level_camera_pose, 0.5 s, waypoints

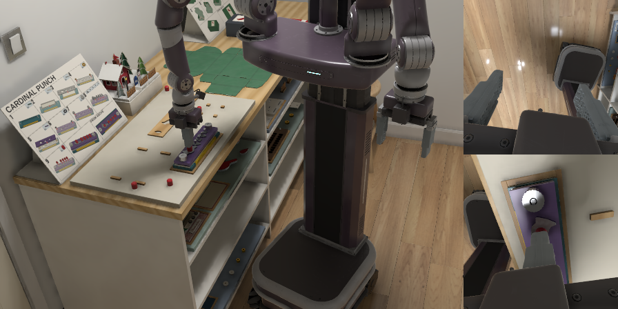R -211 960 1491, -1 100 0, -92 0 38, 0. L 337 708 1038, 0 100 0, -80 0 60, 94. Base. Camera 1048, -4 56 83, 100 7 0
R447740623499600500408500538000 L584677509500600500420500560094 B500500500

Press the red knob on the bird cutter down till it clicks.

R446736621500600500408500538014 L583677509500600500420500560094 B500500501
